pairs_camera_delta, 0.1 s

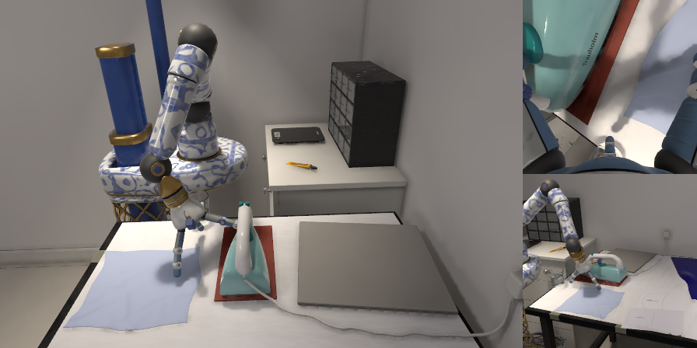R -135 191 926, 46 82 33, -87 36 33, 142, tips 0 -107 128, 95 55 129, -95 55 129. Camera 618, -4 -89 -45

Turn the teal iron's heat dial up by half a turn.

position x=-23 y=-5 z=-2 rotation rx=+0.2 ry=-0.7 rz=+1.1 thumb thumb_x=+0 thumb_y=+5 thumb_z=+4 index index_x=+0 index_y=+0 index_z=+0 middle middle_x=+0 middle_y=+0 middle_z=+0
